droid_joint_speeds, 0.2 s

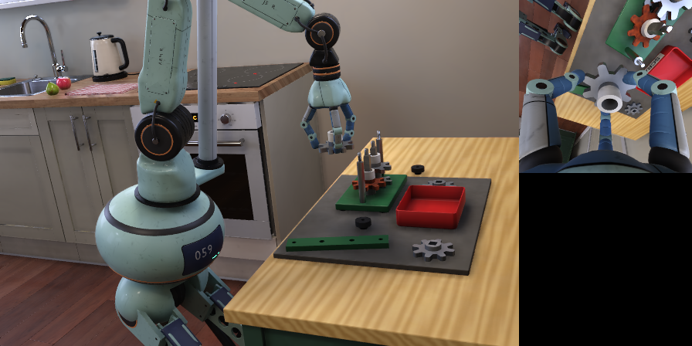R joints -26 -1 115 -5 56 15, 337 159 196, 0 1 -100, 97 23 0, 59, tips 0 -42 146, 31 18 146, -31 18 146. Torso joints 161. Base. Camera 1054 -973 587, -61 73 -31, 79 60 -12

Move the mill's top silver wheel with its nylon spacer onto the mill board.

[0.36, 0.06, 0.40, 0.05, -0.49, -0.35, 0.69, 0.000, 0.000, 0.000, 0.000, 0.000, 0.000, 0.000, 0.000, 0.000, 0.000, 0.000, 0.000, 0.00]
